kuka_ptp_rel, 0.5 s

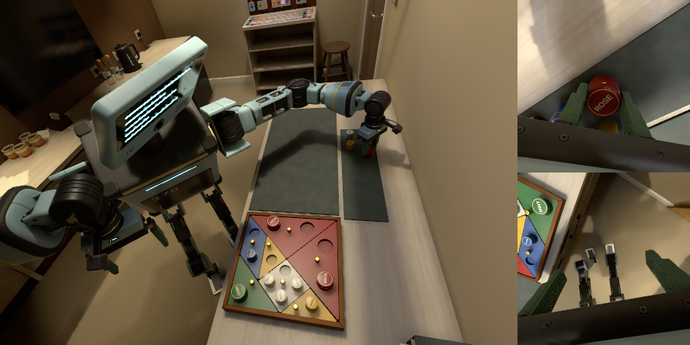R joints 155 35 -89 109 122 -99 77, 413 -128 274, 0 0 -100, 0 -100 0, 110. L joints 138 103 -103 80 86 -92 -18, 310 726 40, 0 0 -100, 6 -100 0, 43. Torso joints 328. Base. Camera 829 62 767, -67 23 -70, 48 86 -17

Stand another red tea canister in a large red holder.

R: PTP_REL {A1 -0.01, A2 0.07, A3 0.00, A4 0.03, A5 -0.01, A6 0.00, A7 -0.03}
L: PTP_REL {A1 0.41, A2 -0.47, A3 5.97, A4 1.30, A5 -0.95, A6 -6.34, A7 1.33}
L: GRIP(32.3)
